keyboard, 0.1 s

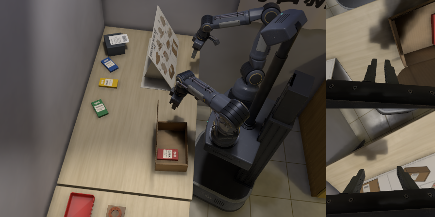R 267 1337 1362, -12 99 6, -46 0 -89, 70. L 137 1338 977, -13 99 6, -46 0 -89, 16. Base. Camera 1485, 5 81 58, 100 -6 0

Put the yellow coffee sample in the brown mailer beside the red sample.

B 1 -2 -0.3
